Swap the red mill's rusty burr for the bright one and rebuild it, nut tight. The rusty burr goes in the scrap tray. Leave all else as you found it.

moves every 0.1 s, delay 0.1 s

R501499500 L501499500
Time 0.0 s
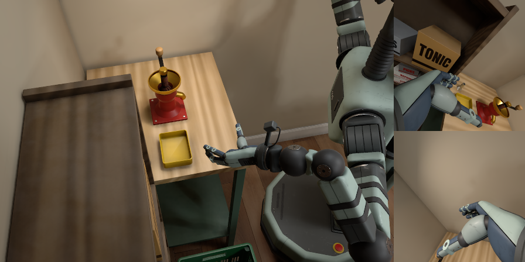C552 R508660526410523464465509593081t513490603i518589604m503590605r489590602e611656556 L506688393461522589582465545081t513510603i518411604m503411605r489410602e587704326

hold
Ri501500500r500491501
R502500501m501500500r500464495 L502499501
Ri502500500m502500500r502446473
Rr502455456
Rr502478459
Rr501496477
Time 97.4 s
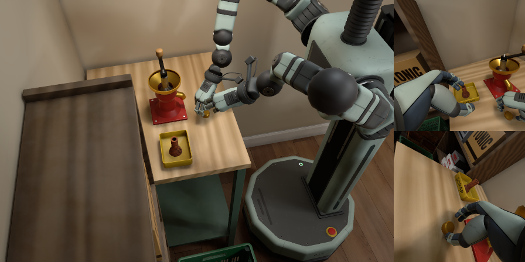C552 R498751474500600500434500425037t513515604i520565605m506564605r492534555e521641523 L504704440476582552592501540042t513488604i520434605m505434605r491466555e556627374

R501510500i500499500r499500500
R501506500t500498500r500500501
hold
hold
Rt500501500i500499500m500498500
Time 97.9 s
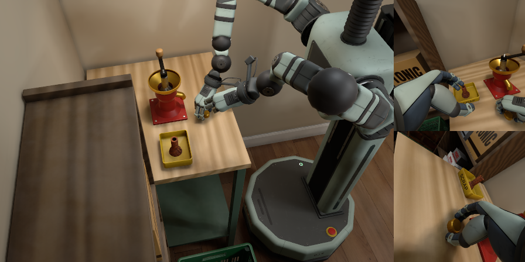C552 R498757474500600500434500425035t512515604i520563605m506563605r492534556e519645523 L504704440476582552592501540042t513488604i520434605m505434605r491466555e556627374

Rt500505500i500495500m500495500
hold
Ri500495500m500495500
Rt500504500i500495500m500495500
Ri500495500m500495500
Rt500504500i500495500m500495500
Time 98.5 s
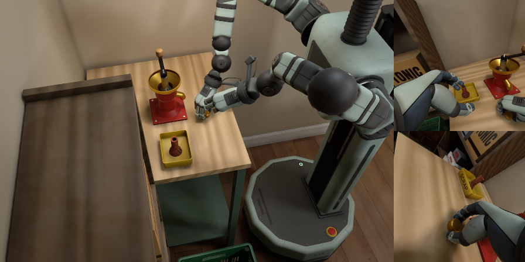C552 R498757475500600500434500425025t513519604i520558605m506557605r492534556e519645523 L504704440476582552592501540042t513488604i520434605m505434605r491466555e556627374

Rt501500500i500499500m500499500
Rt500505499i500498499m500498499r500500499
Rt501511498i500497499m499496498r500500497
Rt501514496i499495498m499494497
Rt501513497
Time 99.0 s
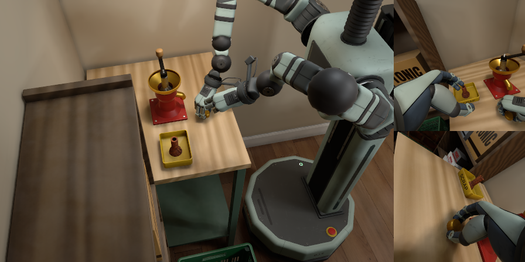C552 R498757474500600500434500425022t513520604i520555605m505555605r492534555e519645523 L504704440476582552592501540042t513488604i520434605m505434605r491466555e556627374

Rt501513497i499494499m500493498r500500498
Rr500500498
Rr500500498
R501499499500499500500t500513497r500500498
R501497499500498500500
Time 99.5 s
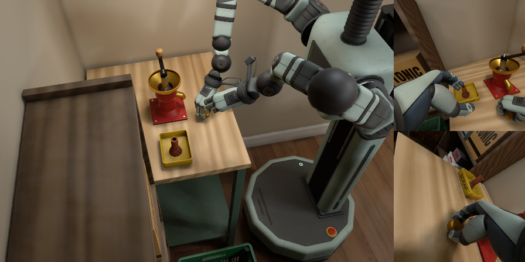C552 R498757475500600500434500425021t513521604i520555605m505554605r492534552e519645523 L504704440476582552592501540042t513488604i520434605m505434605r491466555e556627374

R501494500500496500500r500500498
R501487500500492500500
R501480500500488500500 L502499500
R500471499500485500500i499494498m500493497r500501498
R499463500500484500500
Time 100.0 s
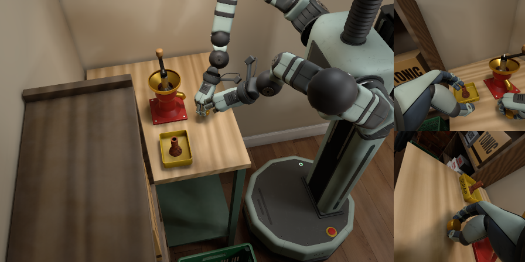C552 R498753474500600500443500418021t513521604i520555606m505554606r492534549e521641525 L504704440476582552592501540042t513488604i520434605m505434605r491466555e557627374

R498454500500485500500
R498448500500486500500e529470509
R498445501500486500500r500501499
R497445501500486500500
R494447501500486500500
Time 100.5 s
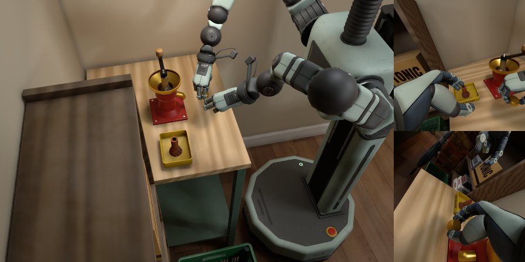C552 R497729475500600500468500405021t513521604i520554605m505554605r492535547e535626529 L504704440476582552592501540042t513488604i520434605m505434605r491466555e557627374

R491450502500486500500
R482459504500486499500
R472469507500485499500
R460480510500485500500
R453487512500486500500
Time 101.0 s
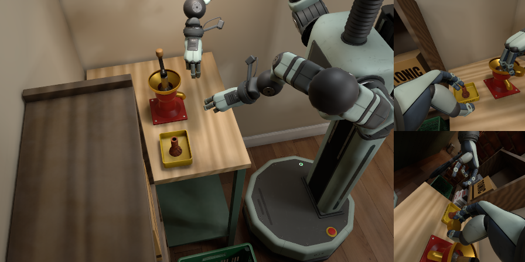C552 R490707476500600500490500400021t513521604i520554605m505554605r492536547e541621530 L505704440476582552592501540042t513488604i520434605m505434605r491466555e557627374

R452492512500486500500
R457495511500486500500
R467499509501487501500
R478503506501488501500
R489504503500491501500
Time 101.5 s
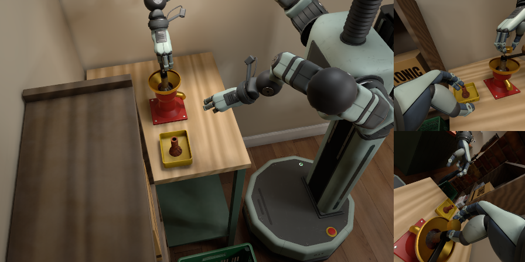C552 R465702482501600500519500402021t513521604i520554605m505554605r492536547e525637526 L504704441476582552591501540042t513488604i520434605m505434605r491466555e557627374

R497504501500495500500
R501502500500498500500
hold
hold
hold
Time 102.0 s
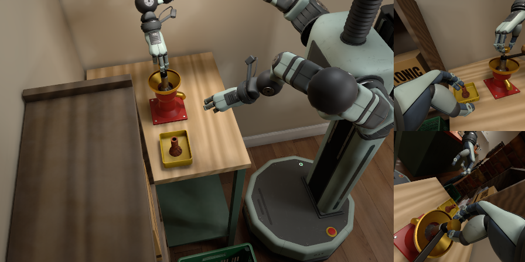C552 R462704482501600500528500404020t513521604i520554605m505554605r492536547e521643524 L504704441476582552592501540042t513488604i520434605m505434605r491466555e557627374

hold
R502500499
R502501499
R503502498
R503503498
R502504499
R502505499
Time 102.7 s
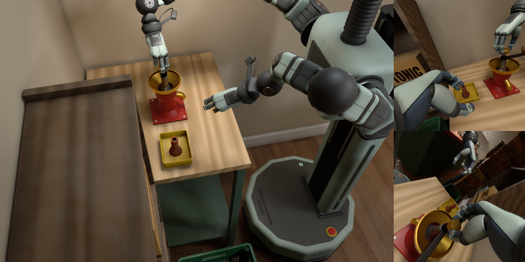C552 R462706482500600500528500404020t513521604i520554605m505554605r492536547e521643524 L504704441476582552592501540042t513488604i520434605m505434605r491466555e557627374

R502506499
R502505499
R502504499
hold
R502500500
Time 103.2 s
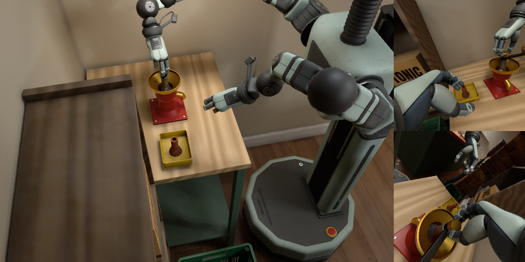C552 R462709482501600500528500404020t512521604i520554605m505554605r492536547e520643524 L504704440476582552592501540042t513488604i520434605m505434605r491466555e557627374

hold
hold
R501500500500505500500t500507499i500498500m500497499
R501500500500513500500t500499500i500499500m500499500
R501500500500531500500t501500500i499500500m500499500
R501500500500547500500t500501500i500499500m500499500
